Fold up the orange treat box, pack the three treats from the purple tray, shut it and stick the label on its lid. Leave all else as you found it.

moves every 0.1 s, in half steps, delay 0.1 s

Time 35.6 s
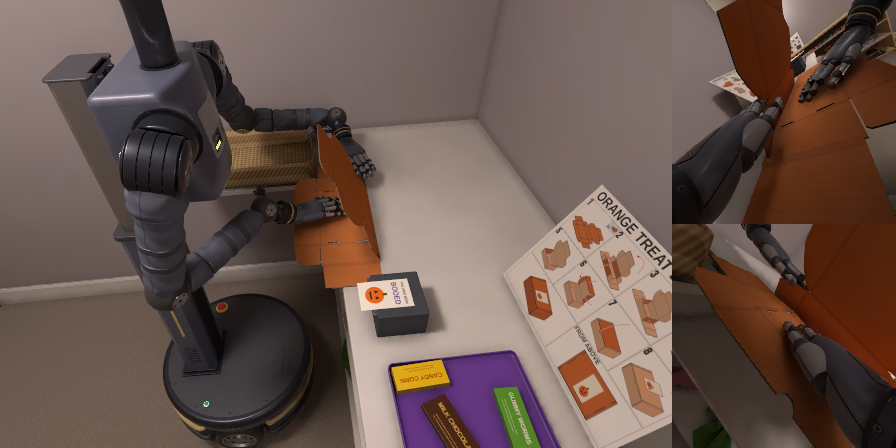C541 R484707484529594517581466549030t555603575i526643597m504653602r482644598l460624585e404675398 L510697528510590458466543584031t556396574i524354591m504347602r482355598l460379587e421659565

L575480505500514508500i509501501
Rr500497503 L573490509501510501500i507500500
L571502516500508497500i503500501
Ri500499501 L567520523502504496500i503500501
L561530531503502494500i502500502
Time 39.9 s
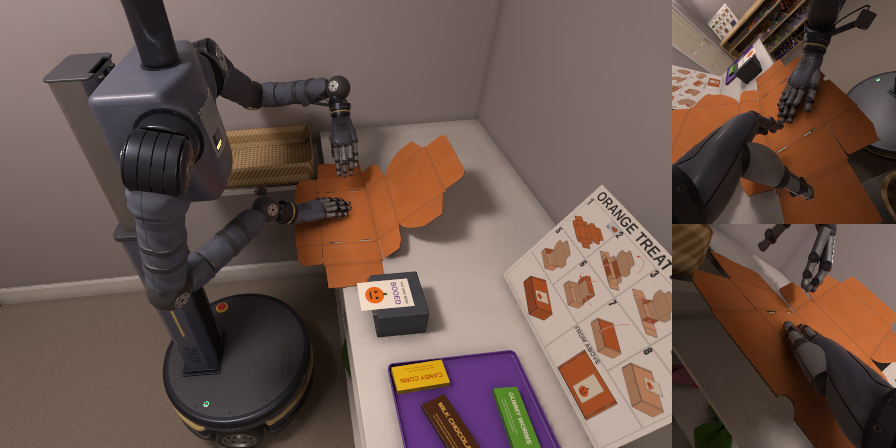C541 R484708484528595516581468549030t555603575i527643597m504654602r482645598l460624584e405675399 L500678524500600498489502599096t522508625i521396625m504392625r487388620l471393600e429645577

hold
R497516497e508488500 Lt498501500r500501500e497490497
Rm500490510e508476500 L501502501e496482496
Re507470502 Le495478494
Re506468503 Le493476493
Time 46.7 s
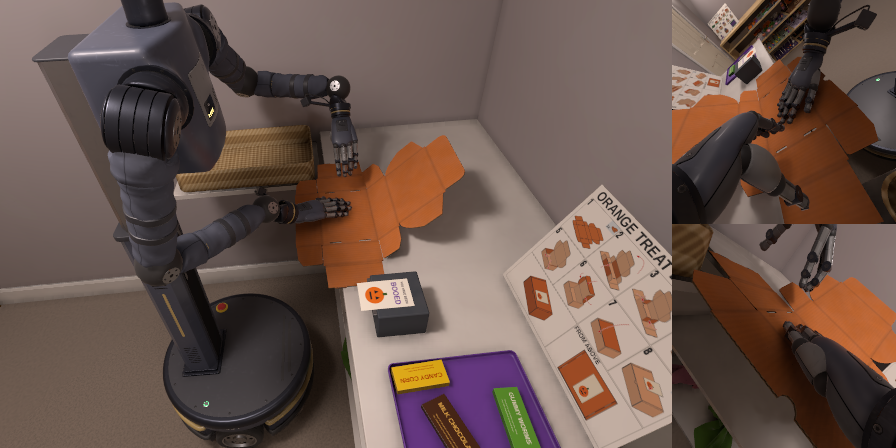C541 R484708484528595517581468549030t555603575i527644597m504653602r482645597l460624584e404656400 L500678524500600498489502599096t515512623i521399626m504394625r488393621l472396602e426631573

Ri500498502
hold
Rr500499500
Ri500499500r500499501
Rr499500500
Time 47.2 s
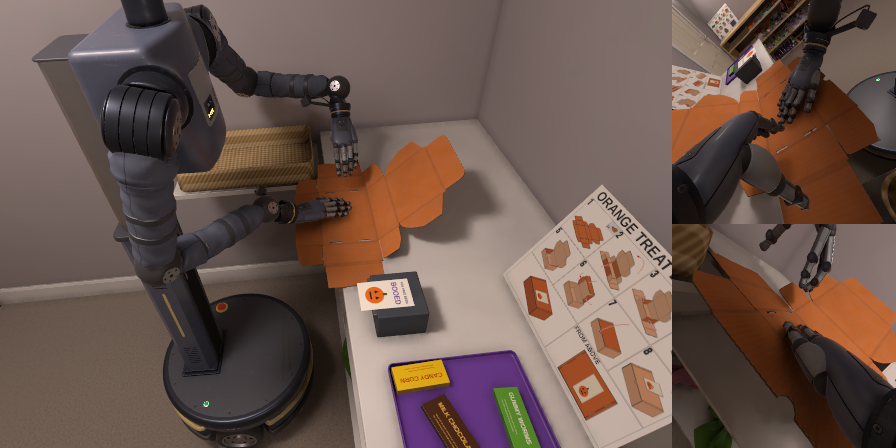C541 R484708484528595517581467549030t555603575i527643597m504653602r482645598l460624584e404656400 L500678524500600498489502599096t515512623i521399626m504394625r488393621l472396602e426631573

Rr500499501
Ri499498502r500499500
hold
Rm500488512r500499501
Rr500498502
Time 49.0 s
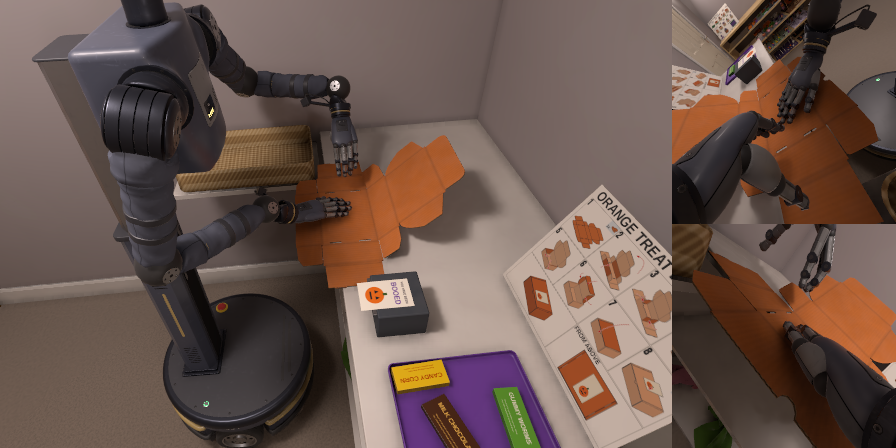C541 R484708484528595517581467549030t555603575i527643597m504653602r482645598l460624584e404656400 L500678524500600498489502599096t515512623i521399626m504394625r488393621l472396602e426631573

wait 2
Ri500499502r500499500
hold
Rm500488511r499499500
Ri500499501r499498501
hold
Rr500499501
Rm500488512
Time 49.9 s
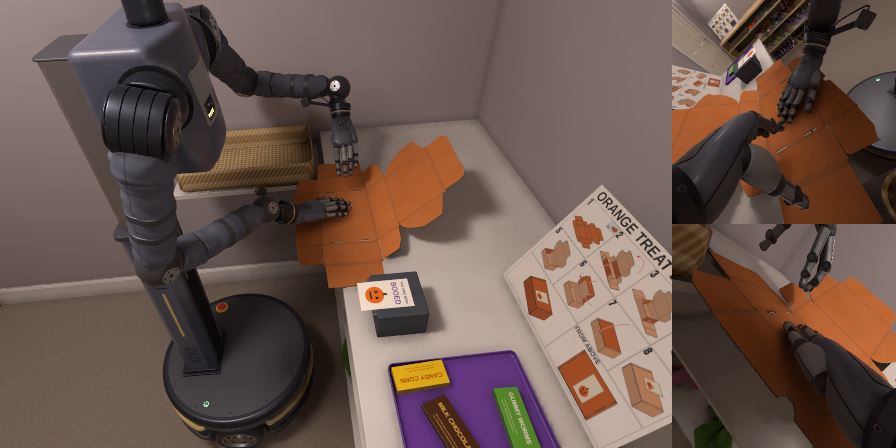C541 R484708484528595517581468549030t555603575i527643597m505653602r482644597l460624584e404656400 L500678524500600498489502599096t515512623i521399626m504394625r488393621l472396602e426631573

hold
Rr500499502
R496504496i500500501r500500501
R490480495r500499502
R479462492r500501500
R460462480498498507500i500500499
R442472466500496506500m500502498 L499502484
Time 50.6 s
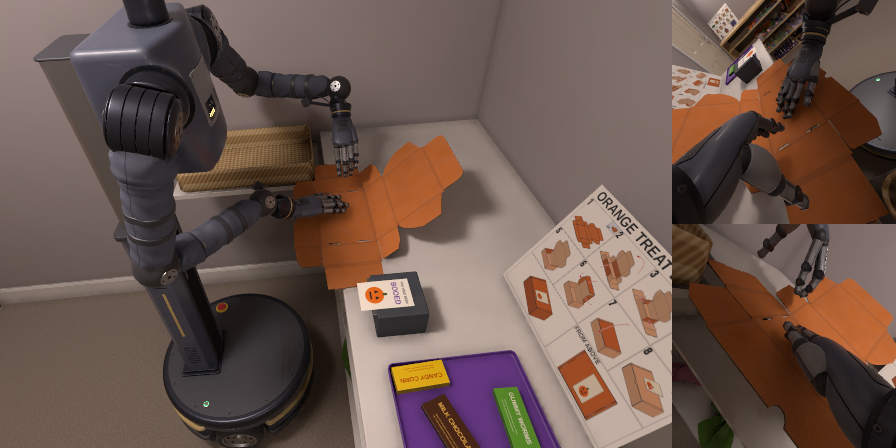C541 R481702483525596515582471549025t555603575i527643597m505642613r482645598l460624584e403655399 L500678524499600498489502599096t515512623i521399626m504394625r488393621l472396602e426632573

R424484455501494507500i500500499m500510491 L502514446500500497500
R416492449501492507500i500499500r500501499 L508526414502500496500
R413496446501492507500i500499500m500507492e455464424 L510532407500500494500
R415498445502492509500i500503496e460460423 L509538421
R415498448502490509500r500501499 L507554448500500497500
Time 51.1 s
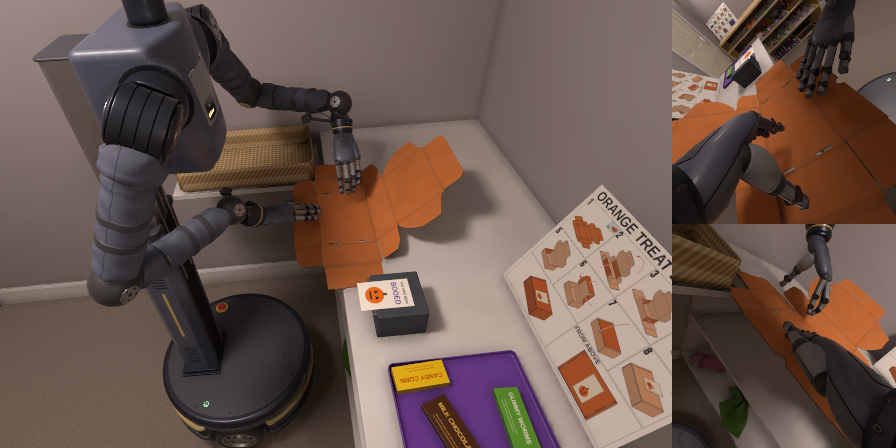C541 R460699470518597518580475554027t555603575i526638603m505652604r482646597l460624584e391649382 L502684507502600498489502599096t515512623i521399626m504394625r488393621l472396602e430638566

R415498451500490508500 L503560473
R420502451500492508500 L500550492
R434518457501492510500 L501532499
R460548471501492510500 L499522501i500495498
R491570484502494511500 Lt499498501i500494498
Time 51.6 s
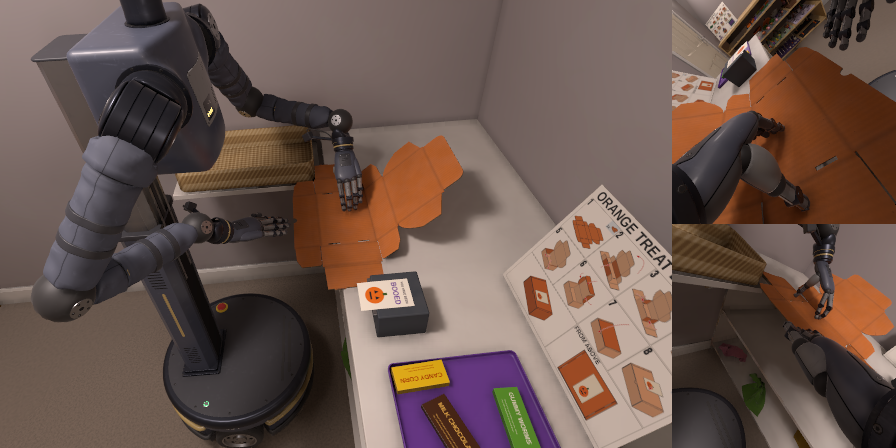C541 R438701457509598520577481561028t555603575i526641601m505653602r482647596l460624584e381636365 L503693501504600497489503599096t515514622i521399626m505395624r488393621l472396602e431642559

R519570494502496511500 L500522503i500493498m499498502
R541554500503496506500 Lt500497501i500493497
R563530507503498500500 Lt499496501i500497499
R566504507503498497500 Li500501500m498497501
R538474503500498494500e533506486 Lt499496501i500502501m498496501
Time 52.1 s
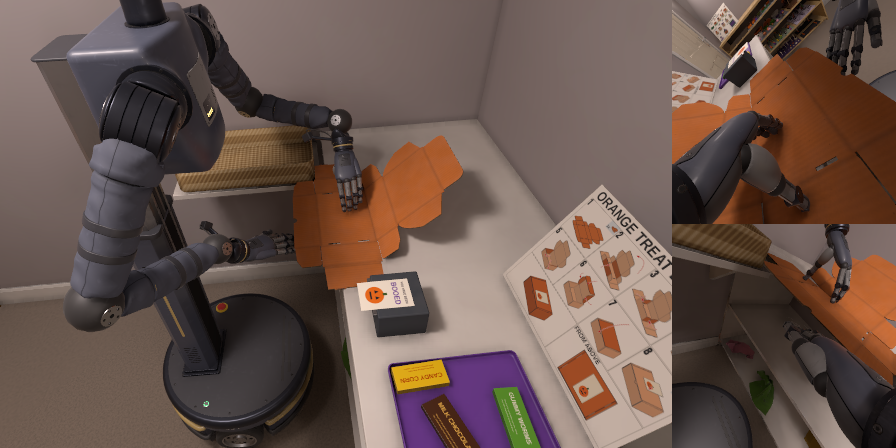C541 R447715457504597523576482563028t555603575i526641601m505653602r482647596l460624584e392642364 L503693501505600497489504599096t515514622i521392623m505395625r488393621l472396602e431642560

R511454498496496490500i500499500e507492480 Lt499495502
R507446496495494488500i501503496e497488481 Lt499494502
R516446496495494486500r500499501e499490484
R528446498498494483500l500499500 Lt499494502m498496501
R538452500501496483500 Lm498496501
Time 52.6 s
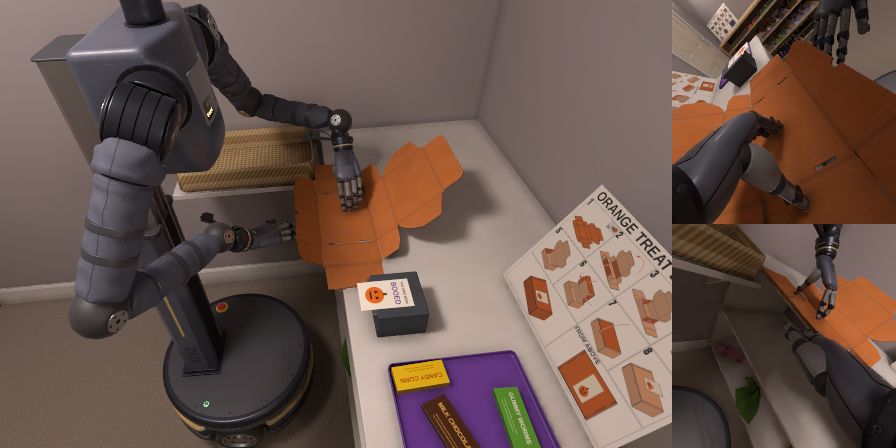C541 R451703456513597520571477567028t555603575i527640601m505653602r482644599l460623586e397641360 L503693501505600497489504599096t515513623i521394624m504395625r488393621l472396602e431642560

R551460502504496483500i500503496r500501498 Lm498495501
R561466507503498486500i500499500m500499501r500504495
R566472507i500503496m500501500r500506493
R568480506497500500500r499508491l499503495 Lm501496500
R564490504493500507500r497509490 Lm502497500
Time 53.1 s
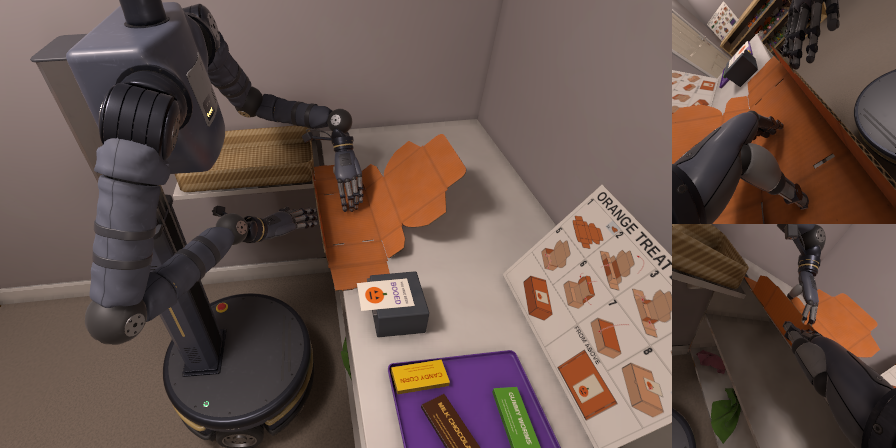C541 R463694457521595521567470568027t555603575i526639603m505653603r485638604l461620588e404643358 L503693501505600497488503599096t515511623i521394624m501393626r488393621l472396602e431642560

R551496502492500510500r495508491l499502497 Lm502498500
R528500501i500499500r495506493 Lm503498500
R501502499499502501500i500503496m500500499r495504495 Lt499497501m503498500
R470504497500504500500r495502497 Lm503499501
R448500496500506500500m499500500 Lt499498501m504499501
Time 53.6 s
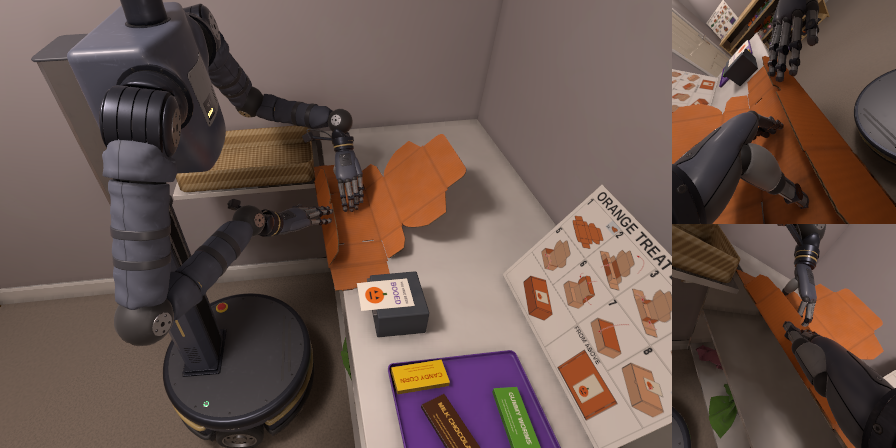C541 R471693457518597517568475569028t555603575i526639602m505653602r483648593l460620588e415645359 L503693501505600498488503599096t515511623i521394624m502392625r488393621l472396602e431642560

R439492493497508503500r496500499e438486500
R448478491495510507500m500500501r497499501e448486499
R465460486494514511500i500499500r498499501e463490501 Lm504500501
R492452483492516512500i501503496r499499502
R533460480491514511500i501503496m500501498r502496506
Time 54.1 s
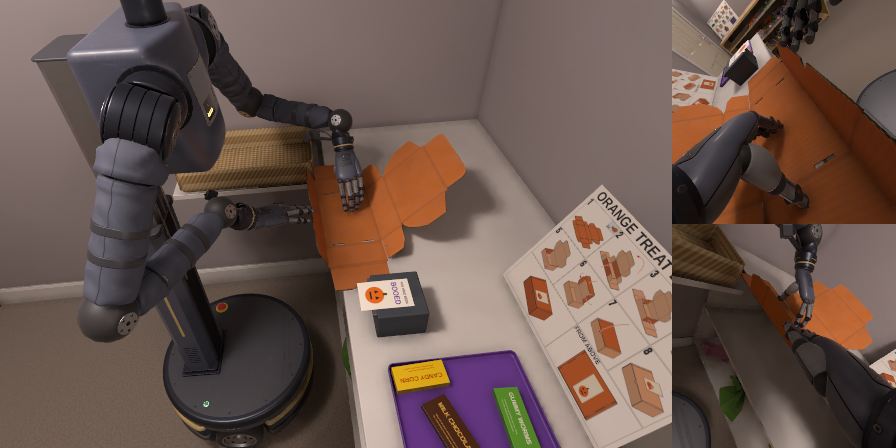C541 R458686454515598513575480563028t555603575i526639602m504654602r479649592l460620588e401642359 L504693501505600498487503599096t516512623i521394624m503393625r488393621l472396602e431642559

R568474479492514510500r503496505 Lm504500500
R584482480494516508500
R590482480494516508500m500501498 Lt499498501m504501501
R593482480494514508500m500501498 Lm503502501
R579486485495512507500m500502497
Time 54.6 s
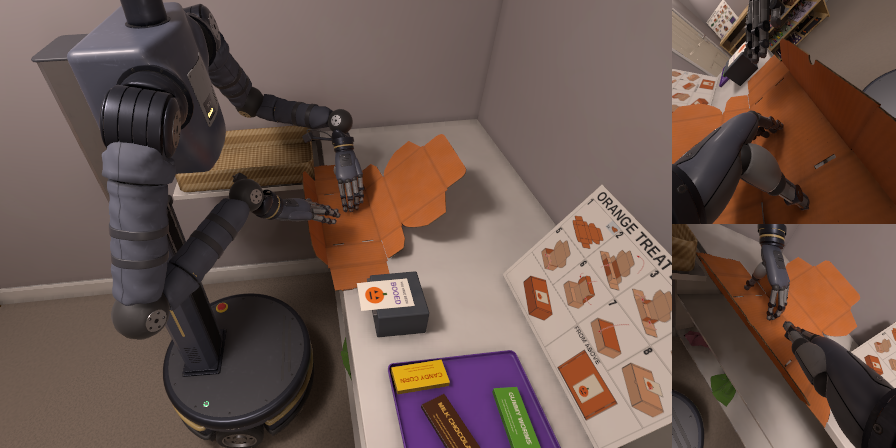C541 R477679448508600505585491552027t555603575i527640601m504651605r482645597l460621588e411648363 L504693501505600498488503599096t515512623i521394624m505392625r488393621l472396602e431642559

R544494492
Rm500503496 Lt498497501m502503502
R500500500
hold
Rt502500500i500502497l500502498 Lm502503502
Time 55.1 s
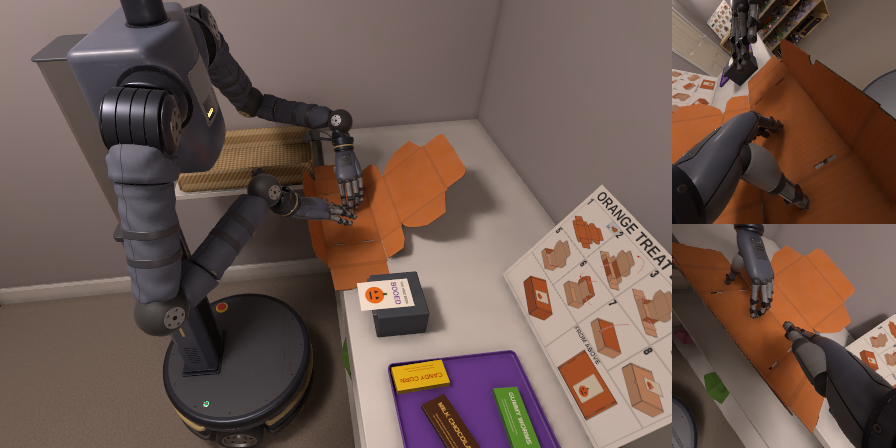C541 R484678446506600503587493549027t555603575i527640601m504651606r482645597l460621588e419650366 L503693501505600497487503599096t515512623i521394624m504392625r488393621l472396602e431642559

Rt516486508i499496504m500499500r501499502 Lm502504502
Rt522459526i497483515m500486511r502492509l501500500
Rt506429542i495472520m500473516r503481516l505494507
Rt466411543i496473516m500462515r504475518l508490510
Rt445422526m499473508r504472515l509489510 Lm502504501
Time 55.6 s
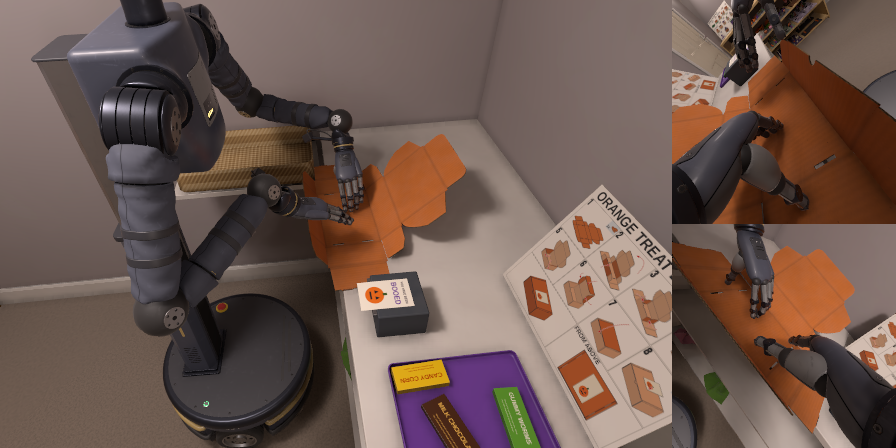C541 R484678446506600503587493549056t574553608i523618618m504630620r484632610l463619591e419650366 L503693501505600497488503599096t515513623i521394624m504392625r488393621l472396602e431642559

Rt452455508m499485503r502480509l507488509 Lt498496501m502505501
Rt476476497m500494501
Rt489490497
Rt494495498
R510506496502500496500t495507501i500488502m500492500r500493500l501496503 Lt499495501
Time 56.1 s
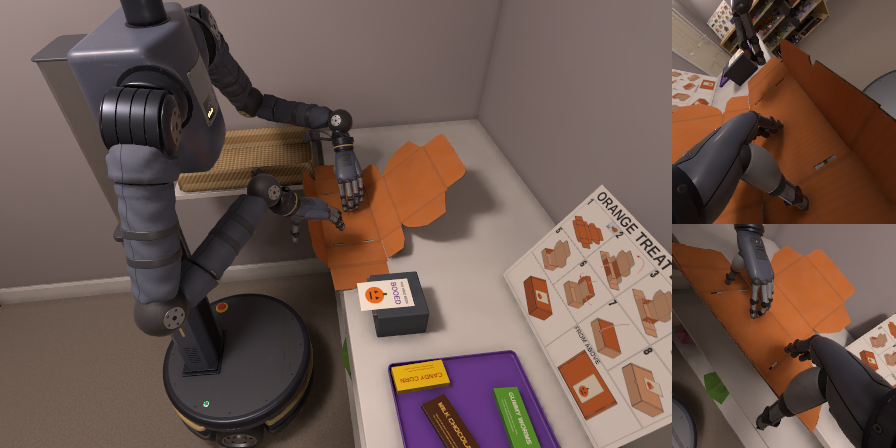C541 R484678446506600503587493549096t520490624i521607624m504607625r487608621l471604602e419650366 L503693501505600497488503599096t515513623i521394624m504393625r488393621l472396602e431642559

R531520480506498489500t497517502i500483502m500487500r500487500l501491505 Lm502506502
R547530474509496486500t499516501i500485501r500488500
R549534482506498489500t500512500i500489500m500488500r500488500l500493503
R544526498503500494500i500490500m500488500r500488500l500490503 Lt499494502
R538506506t500495500i500491500m500488500r500488500l500491502e531502501 Lt499493502m502506502
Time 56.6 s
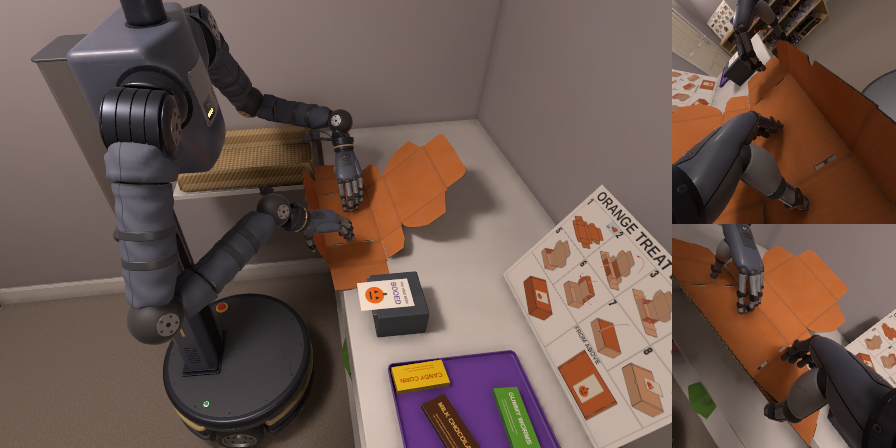C541 R493684442515599508585483550069t515505624i521587626m504591625r487591622l472594607e419647360 L503693501505600497488503599096t515514622i521394624m504393625r488393621l472396602e431642559

R535488509i500496500m500495500r500495500l500491501e537502505 Lt499492502
R535480512i500497500m500495500r500495500l500494500e533506513 Lt499492502m502507502
R533478519t500510500i500498499m500499499r500494500l500494500
R531480528t501525499i499491499m500496499 Lt499491502
R527484538t502537496i499485498m500494499r500497500 Lm502508502
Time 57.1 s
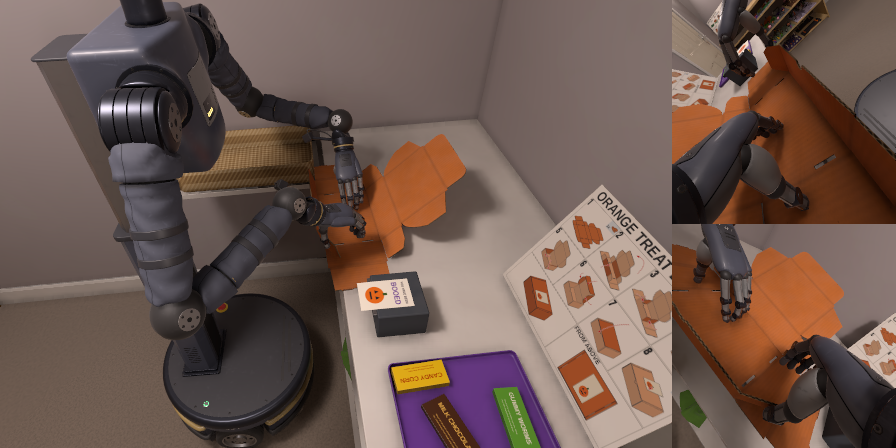C541 R502680446515598509585483550062t515503625i521579625m504581625r487579622l472581609e428648363 L503693501505600498488503599096t515513623i521394624m504392625r488393621l472396602e431642559

R519488548t502537493i499484497m500493499 Lt500490503
R510494553t499493501i501507501m500501501r500502500l500502500 Lt500489503m502508503
R497502557i501513502m500503501
R486512556t499473503 Lt499490502m501509503
R475518553t500484500 Lt499491502
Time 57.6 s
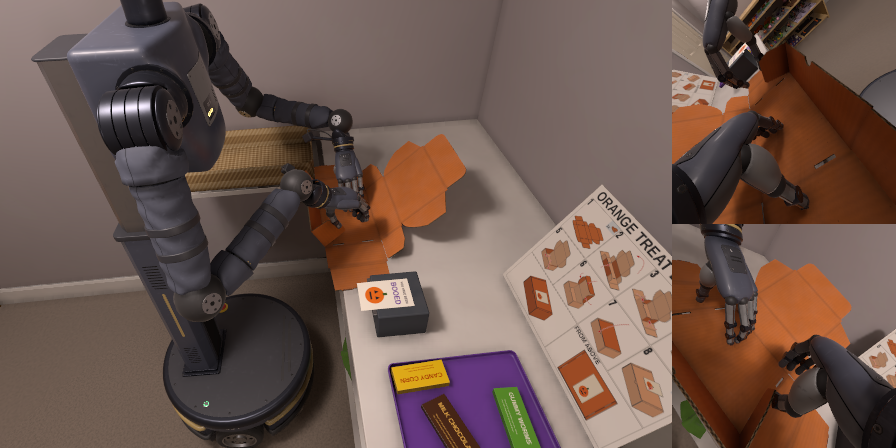C541 R504678459515599508585483550046t514517625i521577626m504579625r487579622l472582609e433653376 L503693501505600497488503599096t515512623i521394624m504392626r488393621l472396602e431642559

R467522544t501490499 Lt499492502
R460526531 Lt499493502m501510502
R464524517t502498500 Lt499493501
R476516506t502501500 Lt499494501
R496502501500500503500t502503500 Lt499494501
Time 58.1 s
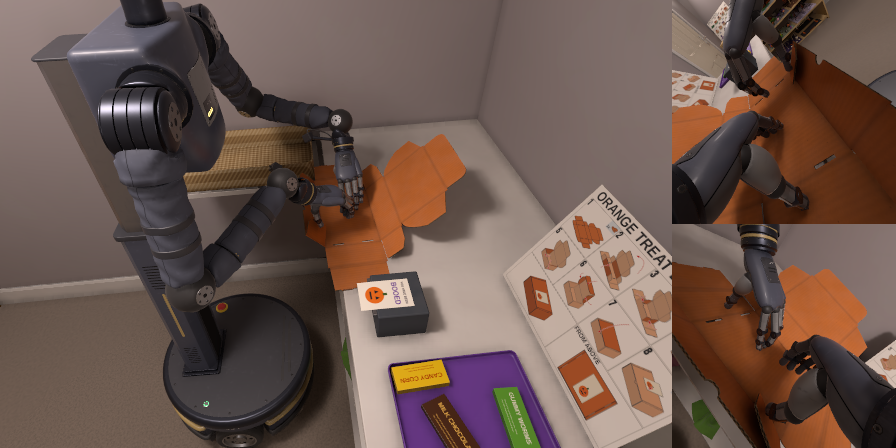C541 R494684467515599508585483550058t514506624i521579626m504579625r487579622l472582609e426656383 L503693501505600497488503599096t515513622i521394624m504393626r488393621l472396602e431642559

R523480498495500510500t502504500 Lt499495501m502510501
R544458489491504514500t502505500
R548442470492512515500t501505500e559498517
R542438454494520514500t500504500e549498512 Lm502511502
R541446444495526513500t499502500e538496512
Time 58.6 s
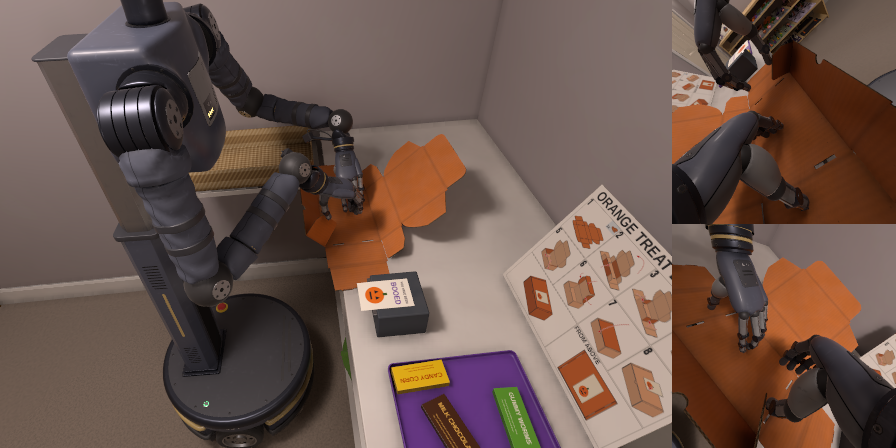C541 R501674462506600503589493545051t516512624i521579626m504579625r487579622l472582609e434656387 L503693501505600498488503599096t515513622i521394624m504392625r488393621l472396602e431642559

R540462440495528513500
R540486434495530510500t499501500 Lm502512502
R537508428495532507500
R536520427497532506500
R540526431498530504500 Lm502512503
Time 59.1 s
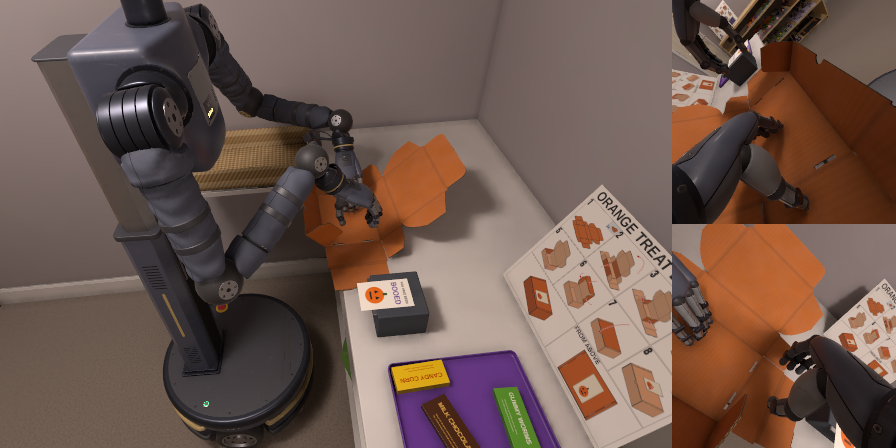C541 R511669444497600499598503519050t515514624i521579626m504579625r487579622l472582609e440655387 L503693501505600498488503599096t515513622i521394624m504393625r488393621l472396602e431642559

R551534446498528504500
R560542465498524504500 Lm502513503
R572548483500520503500
R574554495500520503500e542494519
R559556506501522507500e550488511
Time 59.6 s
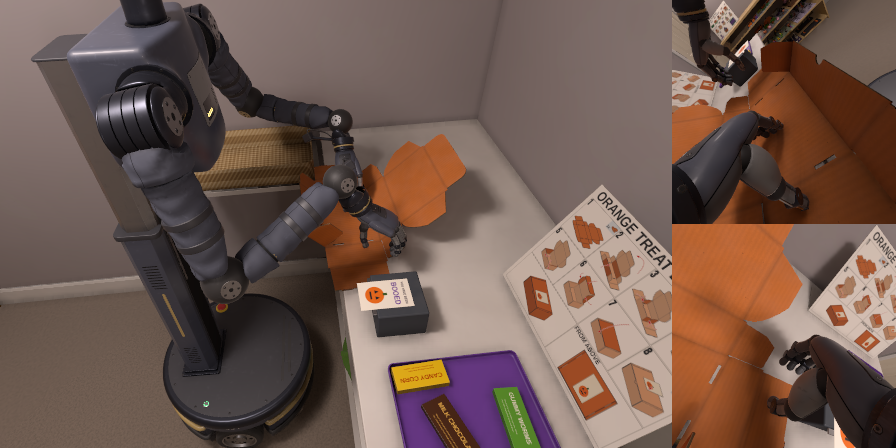C541 R526680433493600500600507495050t515514624i521579626m504579625r487579622l472582609e443654387 L503693501505600497488503599096t515513622i521394624m504393625r488393621l472396602e431642559

R543552509501522510500e552484504
R529540511501516510500e542484502 Lm502513502
R516526515501508510500e529490506
R504512529e524492505
R497504538500498500500e521492500
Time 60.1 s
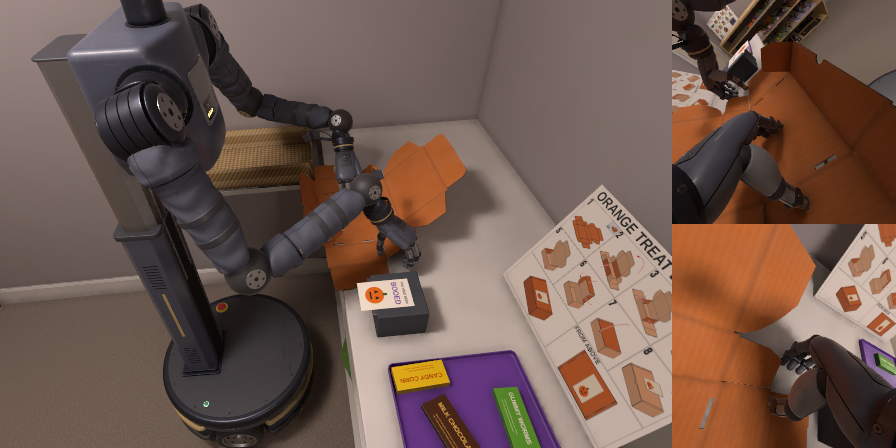C541 R534690436485599503597515482050t515514624i521579626m504579625r487579622l472582609e455651389 L503693501505600497488503599096t515513622i521394624m504393625r488393621l472396602e431642559

R494498538500492500500e519490494 Lm502514502
R488492525500484500500
R474480507500476500500
R463472495500468500500
R463466495500464500500
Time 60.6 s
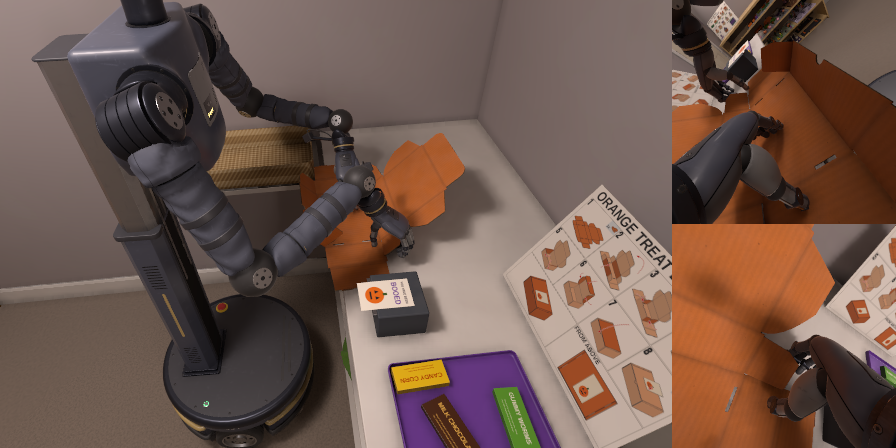C541 R530688443485599501599515492050t515514624i521580626m504579625r487579622l472582609e458649387 L504693501505600497488503599096t515513622i521394624m504393625r488393621l472396602e431642559

R469466504500464503500
R472466514500464506500
R476470527498464504500 Lt498494501
R478480539499466501500 Lm501514502
R482490549501472499500i500499499
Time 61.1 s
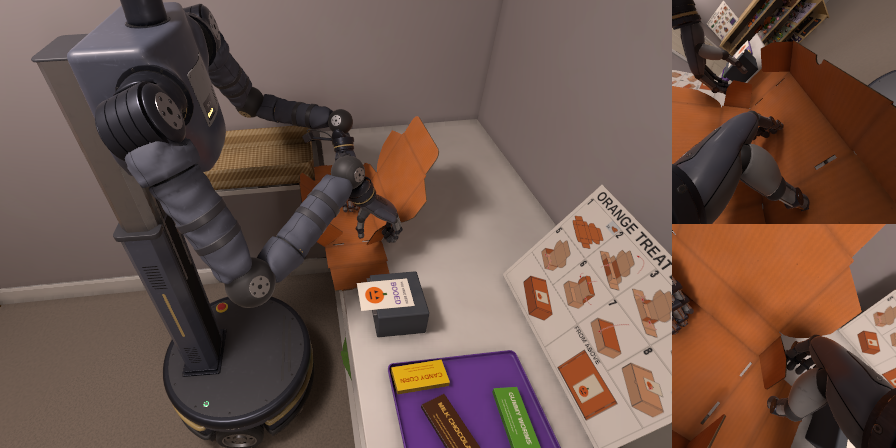C541 R521678445484599494594517528050t515514624i521580626m504579625r487579622l472582609e458647379 L504693501505600497488503599096t515513622i521394624m504393625r488393621l472396602e431642559

R488500555503482497500
R494510559505492493500
R501522561505502490500
R507532556503508489500
R515538549503510489500i501501501e503504527 Lm502515502
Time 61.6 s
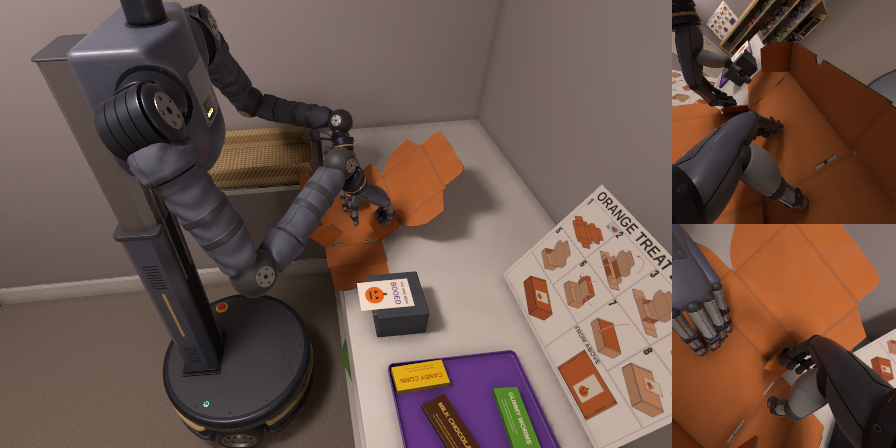C541 R518680460490599496592511537049t515514624i521578625m504579625r487579622l472582609e459648386 L503693501505600497488503599096t515513622i521394624m504393625r488393621l472396602e431642559

R518538538503508492500e508500517
R518526519503504494500
R509502510503498497500
R498466513499488501500 Lm502511503
R481438509498482504500i500501500 Lm502509503
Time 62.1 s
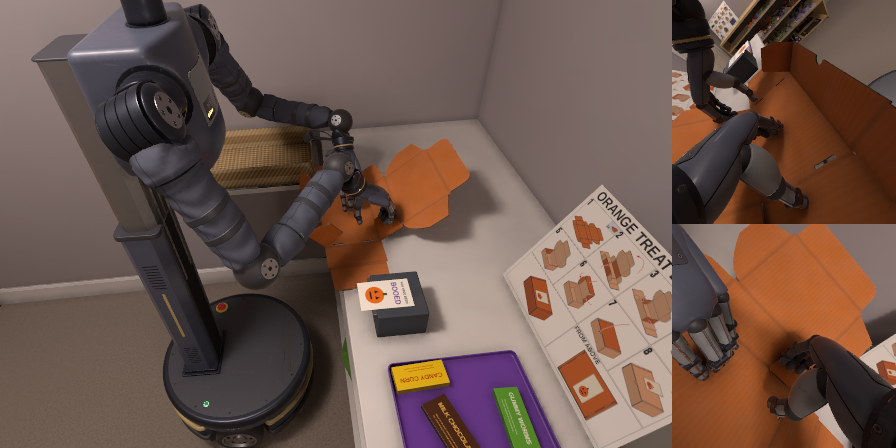C541 R521686467496600498594505534049t515514624i521579626m504579625r487579622l472582609e459649391 L503693501505600497488503599096t515512622i521394624m504398625r488393621l472396602e431642559

R457430488500486503500 Lm502507503
R439434463501492499500e475506463 Lm501506502
R437440449501492499500e467506452 Lm501505502
R445456437500490500500
R456482419497484503500 Lm501504501
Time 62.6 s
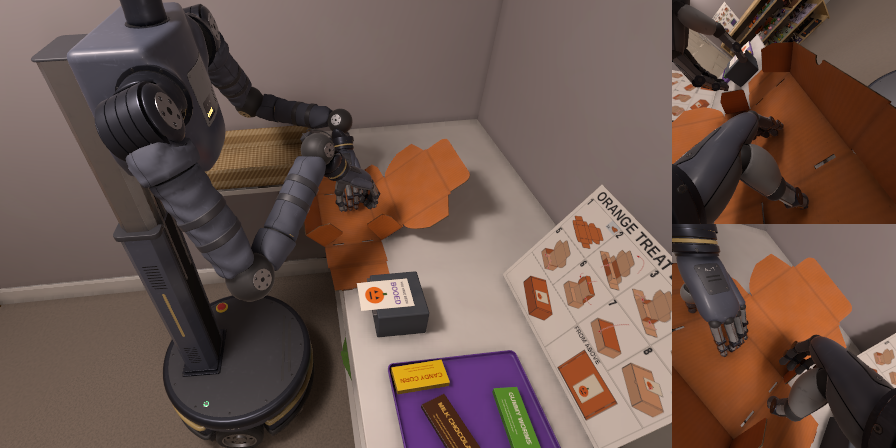C541 R507667460496600498589504546050t515514624i522579626m504579625r487579622l472582609e457649384 L503693501505600497488504599096t515512623i521394624m504398626r488393621l472396602e431642560

R465502405497480506500 Lm501503501
R471510397497478506500 Lm501502501
R472514395495476507500 Lm501501501
R475514396495476507500
R480512413497482506500 Lm501500501
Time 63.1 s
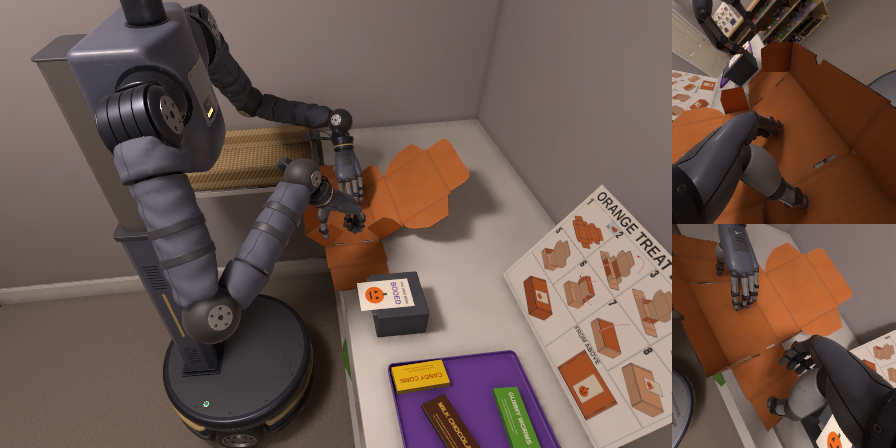C541 R497667433494600494578509562050t515514624i522579626m504579625r487579622l472582609e446640356 L503693501505600497488503599096t515511623i521394624m504398626r488393621l472396602e431642560

R491508454498490504500 Lm501499501
R501504489
R504502502500500500500 Lt499496500m502498501
Lm502497501
Lm501497501
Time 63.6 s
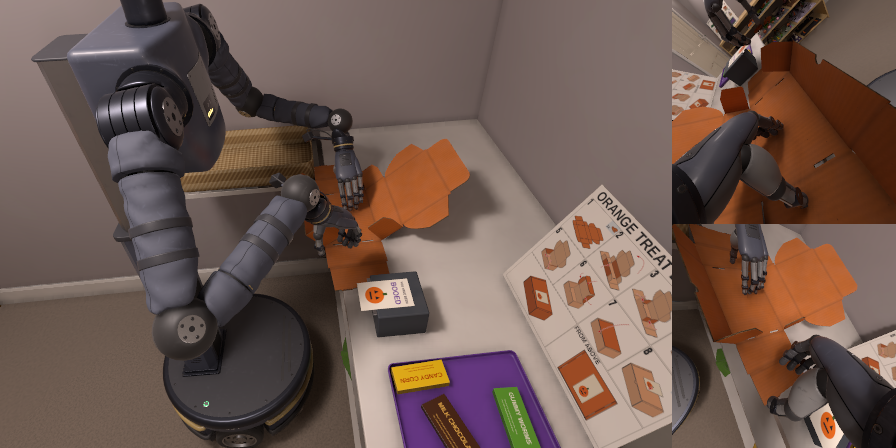C541 R495668424492599493573510567050t515514624i522579626m504579625r487579622l472582609e441632343 L503693502505600498488503599096t515511623i521394624m504397625r488393621l472396602e431642560

Lm501496501
hold
R506504500 Lt499497501m501496501
R508504500 Lm501495501
hold
Lm501493500
R503502500
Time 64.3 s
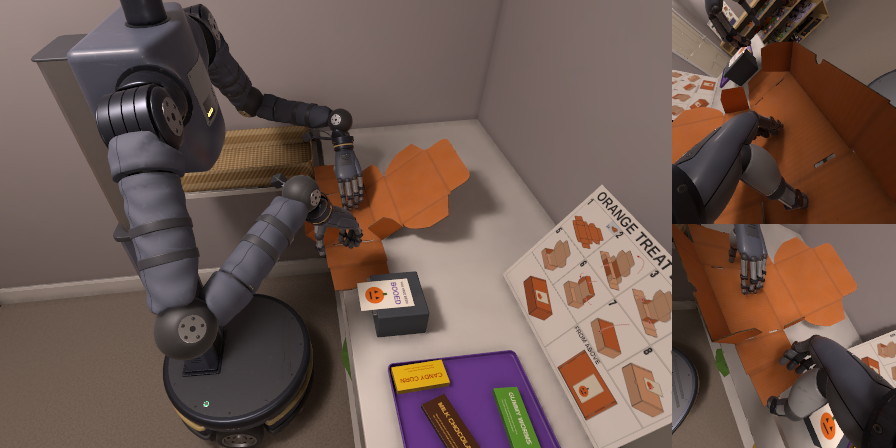C541 R496669424493599493573510567050t515514624i522579626m504579625r487579622l472582609e441632344 L503693502505600497488503599096t515511623i521394624m504397626r488393621l472396602e431642560

Lm501492500
Lt500497500
Lm501491499
Lm501491499
Lm500491499
hold
Lm500496500
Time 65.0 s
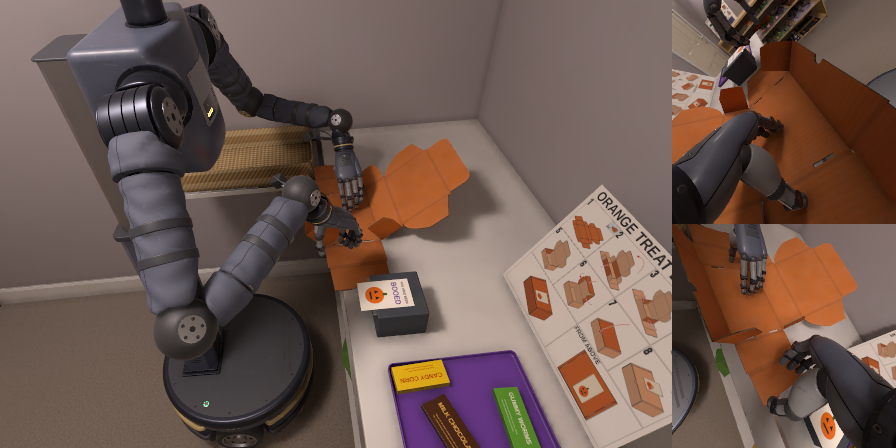C541 R496669424492599493573510567050t515514624i522579626m504579625r487579622l472582609e441632344 L503693502505600498488502599096t515511622i521394624m505391625r488393621l472396602e431642560

Lt501497501m500498500
Lm500499500
Lm500500501
Lm500501501
hold
Lm500502501
Lt502497501
Lm500503501
Lm499504501
Lt502496501
Lm499504502
Lm500505502
hold
Lm500506502
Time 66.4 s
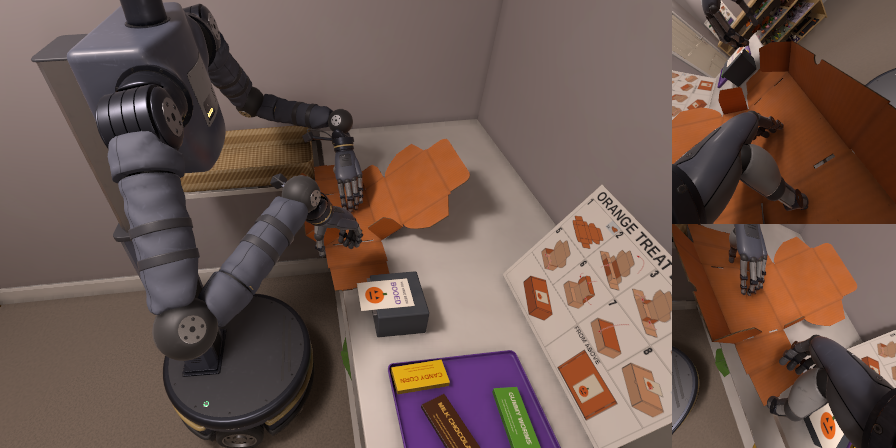C541 R496669424492599493573510567050t515514624i522579626m504579625r487579622l472582609e441632344 L503693501505600498489502599096t515512622i521394624m504391625r488393621l472396602e431642559

hold
Lm500507502
hold
Lm500508502
Lt503496501m500509502
hold
Lm500509502
Lm500510502
hold
Lm500511502
hold
Rt506503501i500505500m500502500 Lm500511503
Rt531518498i501522497m500512501r500506501l500501500 Lm500512503
Rt550541485i503545487m500535501r499522500l497509498
Rt548560468i504552477m500556490r497544492l493523492
Rt518568456i504540476m500555480r496554479l490531484 Lm500513502
Rt493552463m500533482r496542476l492526483
